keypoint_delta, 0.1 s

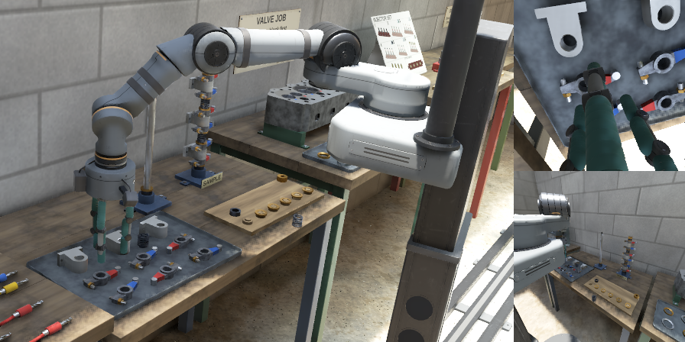R -233 735 1305, 0 100 3, 17 -3 99, 53. Base. Camera 812, 4 37 93, 99 -12 0

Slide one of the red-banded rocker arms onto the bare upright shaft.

R501511487498498493497502493
